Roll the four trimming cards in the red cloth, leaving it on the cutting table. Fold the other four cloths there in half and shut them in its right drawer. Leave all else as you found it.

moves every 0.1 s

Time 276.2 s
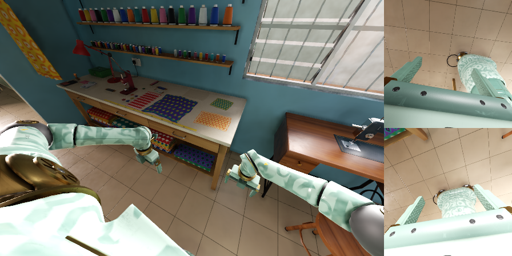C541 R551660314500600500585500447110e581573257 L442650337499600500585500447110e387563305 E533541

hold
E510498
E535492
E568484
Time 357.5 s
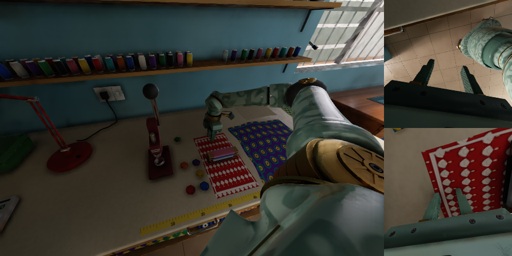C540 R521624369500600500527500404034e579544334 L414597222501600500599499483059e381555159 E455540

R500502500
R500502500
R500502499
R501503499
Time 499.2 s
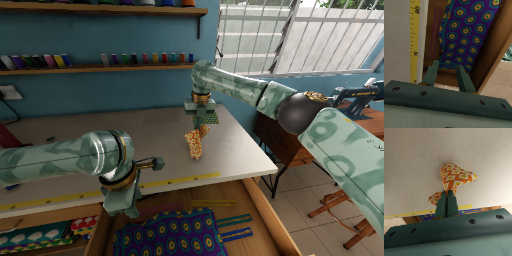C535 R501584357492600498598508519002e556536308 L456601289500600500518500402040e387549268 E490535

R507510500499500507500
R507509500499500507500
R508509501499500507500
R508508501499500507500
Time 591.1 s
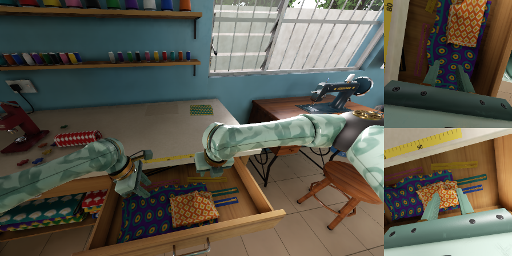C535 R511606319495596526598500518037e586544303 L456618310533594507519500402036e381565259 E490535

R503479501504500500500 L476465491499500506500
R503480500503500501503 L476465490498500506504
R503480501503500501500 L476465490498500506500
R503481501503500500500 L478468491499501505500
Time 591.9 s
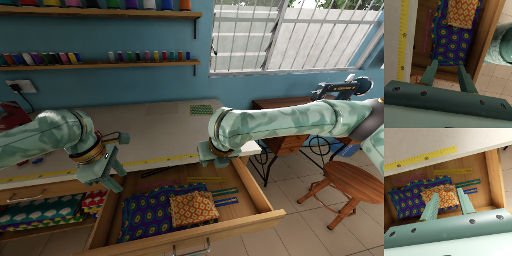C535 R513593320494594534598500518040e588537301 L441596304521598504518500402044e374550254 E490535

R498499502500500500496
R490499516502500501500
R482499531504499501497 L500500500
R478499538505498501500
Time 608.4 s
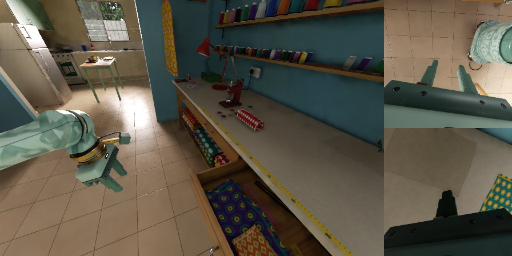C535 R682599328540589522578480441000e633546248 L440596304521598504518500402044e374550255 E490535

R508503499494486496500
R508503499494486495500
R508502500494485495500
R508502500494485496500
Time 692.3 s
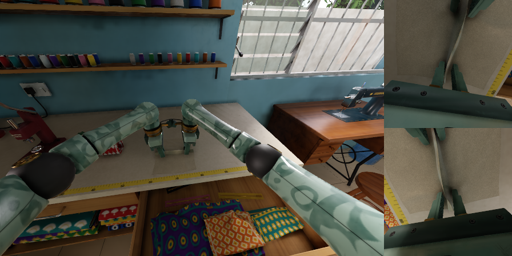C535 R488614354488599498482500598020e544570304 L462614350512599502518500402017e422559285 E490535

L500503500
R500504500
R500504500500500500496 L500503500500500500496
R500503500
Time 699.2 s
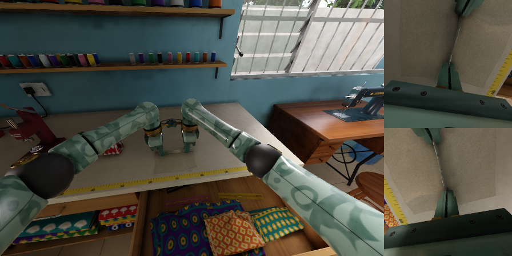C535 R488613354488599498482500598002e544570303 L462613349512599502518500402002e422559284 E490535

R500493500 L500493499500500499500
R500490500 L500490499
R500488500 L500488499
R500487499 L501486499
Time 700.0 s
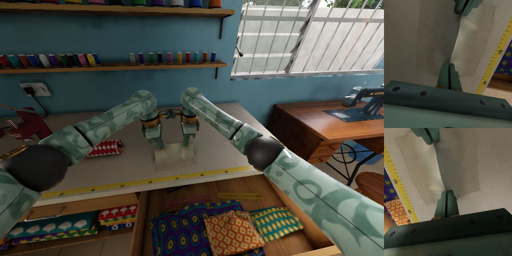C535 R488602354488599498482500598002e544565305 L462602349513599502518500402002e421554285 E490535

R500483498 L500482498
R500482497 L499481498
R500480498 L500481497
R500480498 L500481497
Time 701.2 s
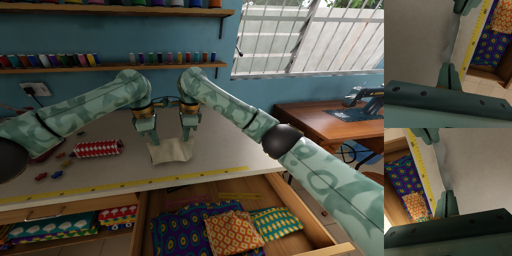C535 R489585340488599499482499598002e553556308 L463585335512599503518501402002e409544281 E490535

R502496471 L502496471
R502496471 L502497472
R502496473e510499500 L502497473
R501498483 L502498483
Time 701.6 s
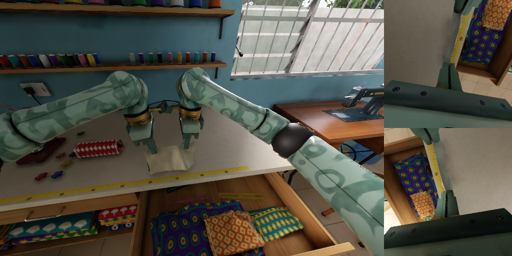C535 R490583329488599498482499598002e559556308 L464584324512599503518501402002e402543278 E490535

L501499494
hold
R500499500
L500499499
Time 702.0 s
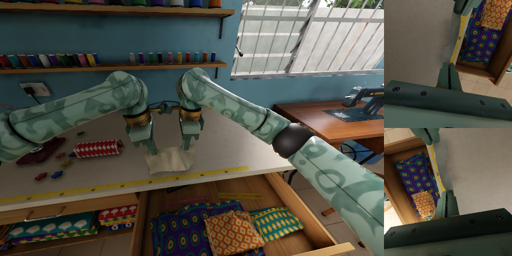C535 R490583328488599498482500598002e560556308 L464584323512599502518500402002e401543278 E490535

hold
hold
hold
hold
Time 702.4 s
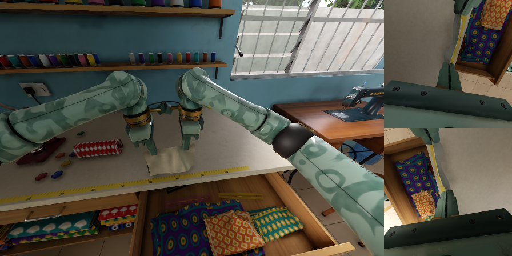C535 R490583328488599498482500598002e560556308 L464583323512599502518500402002e401543278 E490535

hold
hold
hold
hold
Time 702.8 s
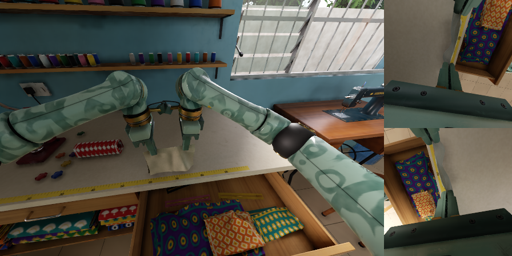C535 R490583328488599498482500598002e560556308 L464583323512599502518500402002e401543278 E490535

hold
hold
hold
hold
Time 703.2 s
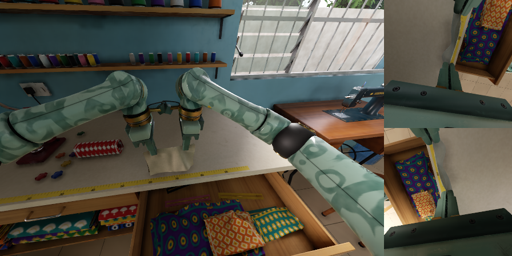C535 R490583328488599498482500598002e560556308 L464584323512599502518500402002e401543278 E490535

hold
hold
hold
hold
hold
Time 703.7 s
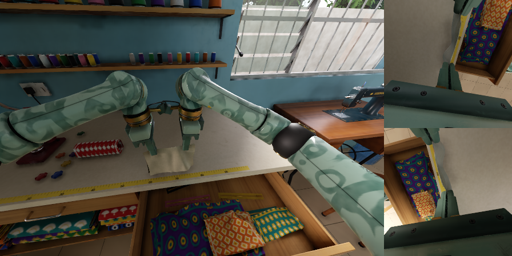C535 R490583328488599498482500598002e560556308 L464584323512599502518500402002e401543278 E490535

hold
hold
R503501486 L503500486
R506502473 L506502473
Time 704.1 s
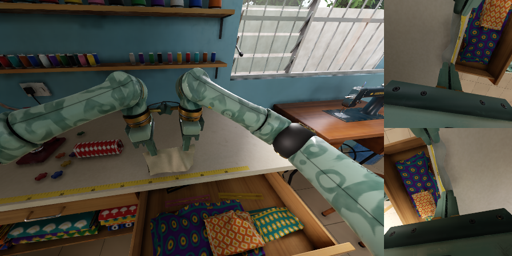C535 R490584326488599498482500598002e561556307 L464584321512599502518500402002e400543277 E490535

R507503469 L507503469500500501500
R506506472 L505506472
R504514479 L504513479
R502520485e504518496 L503520485
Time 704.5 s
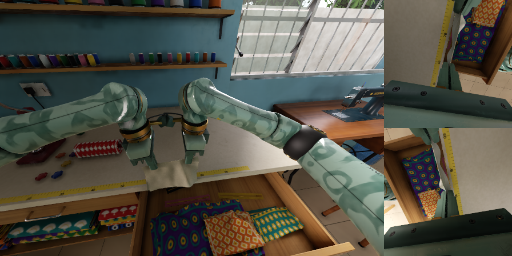C535 R493587315488599498482499598002e567558307 L466587310512599503518500402002e397543275 E490535

R502525491e502524495 L502525491
R501528495e502526494 L501529495
R501531497e501526493 L500531497
R500531498e501526491 L500530498
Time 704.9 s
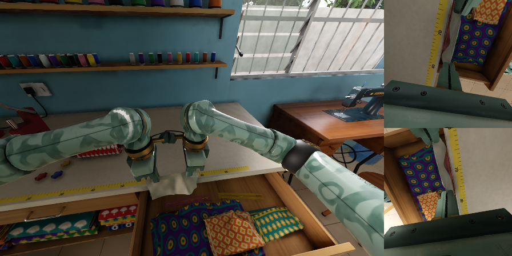C535 R493597312488599498482500598002e567568304 L467598307512599502518500402002e396552274 E490535

R500530498e501526490 L501530498
R501529498e500525490 L501529497
R501527498 L500527497
R501523498 L500523498
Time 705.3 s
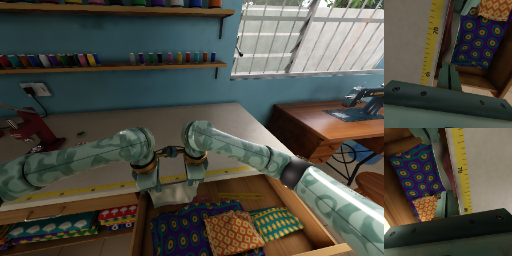C535 R493612311488599498482500598002e568579300 L467612306512599502518500402002e396561273 E490535

R500519498 L500519498
R500517498 L501516498
R501515497 L501515497
R501512495500499500500 L501512496
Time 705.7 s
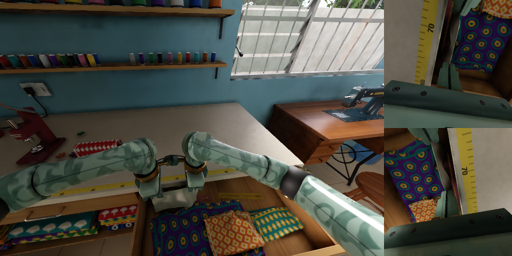C535 R493620311488599498482500598002e568585297 L467620306512599502518500402002e396566272 E490535

R501509493 L501509493
R502506490 L501505490
R502503489 L502503488
R502502488e503505496 L502503488
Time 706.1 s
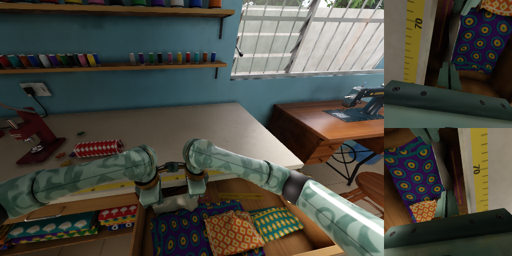C535 R494623308488599498481500598002e570587295 L468623302512599502518500402002e396568271 E490535

R502503487e503505495 L502503488
R502502487e503503497 L502502488
R503502487e503502498 L502502487
R503503488e503503498 L502502487
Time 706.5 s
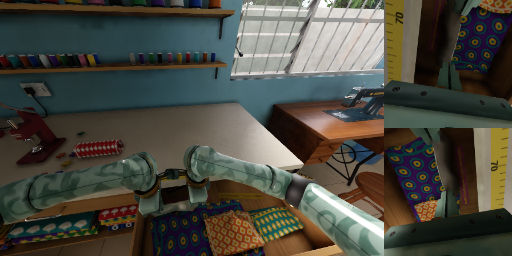C535 R495625302488599498481500598002e571589294 L469625297512599502518500402002e395569270 E490535

R502502488e503503497 L502502487
R502502489 L502502488
R501501492 L502501493
hold
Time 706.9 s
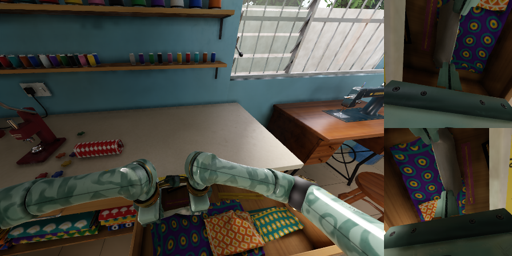C535 R496626297488599498481500598002e572590293 L470626292512599502518500402002e394570269 E490535

hold
hold
L500499499
L500500498
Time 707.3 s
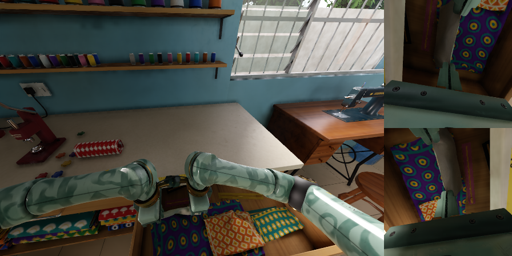C535 R496626297488599497481500598002e572590293 L470626292512599502518500402002e394570269 E490535

R501501496 L500501495
R502503491 L501503491
R502504489500501500500 L502503489
R502504489 L502504489
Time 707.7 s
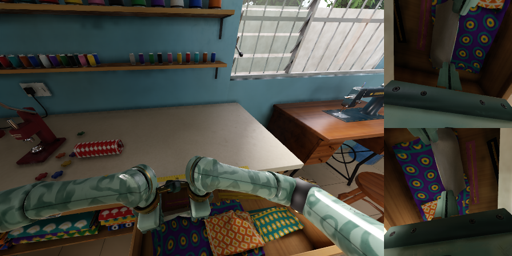C535 R497627294488599498482500598002e573591292 L470627289512599502518500402002e394571268 E490535

R502504489 L502505490
R502505490 L502505490500500499500
R502506491 L502505491
R502507491 L502507491
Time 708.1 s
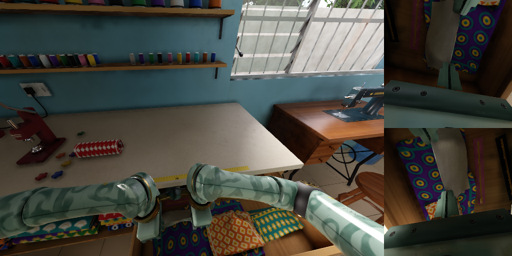C535 R497630290488599498482500598002e574593290 L471630285512599502518500402002e394573267 E490535

R502507491 L502507491
R501507492 L502507491
R501507492 L501507491
R502507491 L501507491
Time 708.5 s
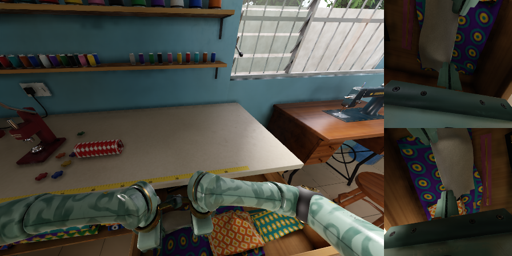C535 R498633286488599498482500598002e575595288 L472633281512599502518500402002e394575266 E490535

R502507491 L502507491
R502508491e500508492 L502507491
R501507492e500508492 L501507492
R501507492 L501507492
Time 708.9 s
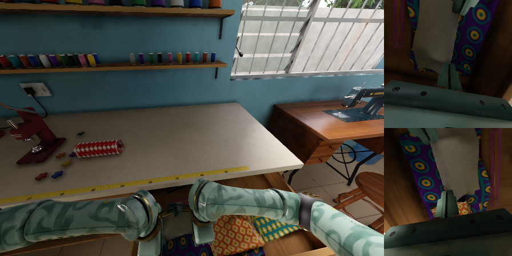C535 R499636283488599497482500598002e576598285 L472636278512599502518500402002e394578265 E490535

R502507491 L502507491
R502507491 L502507491
R501506491 L501506492
R501506492 L501506491
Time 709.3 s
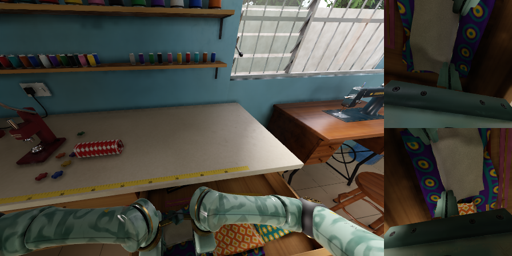C535 R499639279488599498482500598002e577601282 L473639274512599502518500402002e394581264 E490535

R502506491500500499500 L502506491
R502506492 L502505492
R501503495 L501503495
hold
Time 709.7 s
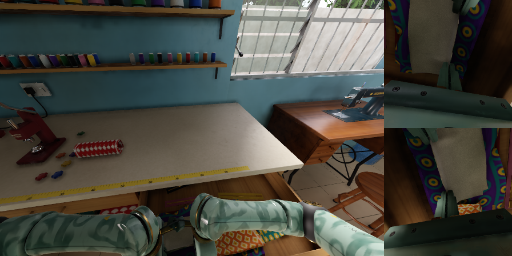C535 R500641276489599498482500598002e577602281 L474641271512599502518500402002e395583263 E490535

hold
hold
R500499500500500500510 L500499500500500500508
R500499499500500500524 L500498500500500500524
R500498498 L500498498
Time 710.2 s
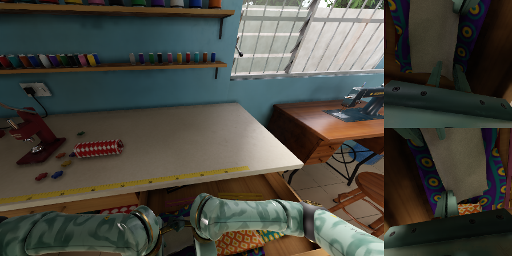C535 R500641276489599498482500598002e577602281 L474641271512599502518500402026e395582263 E490535

R500497497501500500526 L500498496
R501497494 L501497494
R502498491500500500500 L502497492
R502498490 L502497490
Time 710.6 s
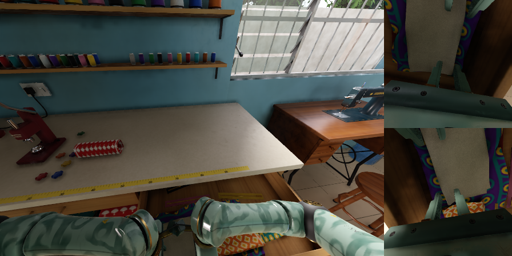C535 R500640273488599498482500598028e577602281 L474640268512599502518500402026e395582263 E490535

R502497489 L502497489500500500503
R502496489 L502496489
R502494490 L502495489
R501489492 L501489492
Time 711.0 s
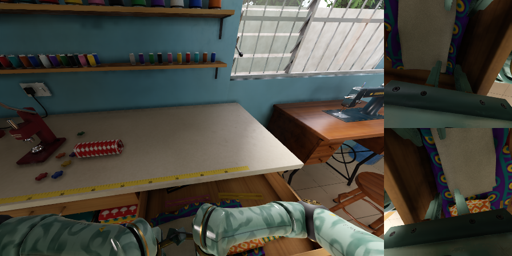C535 R501639270488599498482500598028e577601281 L475639264512599502518500402029e396582263 E490535

R500483495e496493509 L501483496
R500480499e495490512 L500479500
R500478502 L500478502
R499477504 L499477504
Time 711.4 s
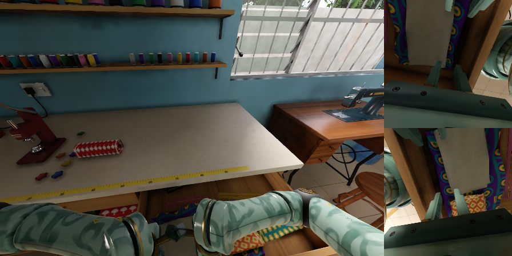C535 R501629269488599498482500598028e575597287 L475629264512599502518500402029e396576267 E490535

R499476505 L499476505e500483508
R499473506 L497474506e498481507
R499472507 L496472507e497478507
R498470509 L495470508e495474506
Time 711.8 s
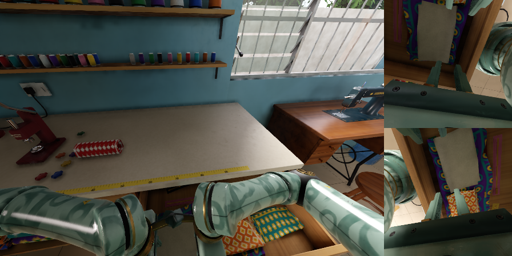C535 R501617272489599498482500598028e572586295 L474617267512599502518500402029e395567270 E490535

R498469510 L494470509e495473504
R498468510 L494469510e494473502
R498468510 L494469510e494474501
R498469510 L494469509e495475500
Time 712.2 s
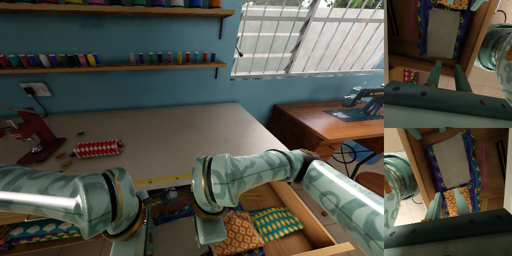C535 R500603277489599498482500598028e570573302 L471603271513599502518500402029e392556271 E490535

R498471510 L494471509
R499482506 L496483506
R499494501500500501500 L499495501
hold
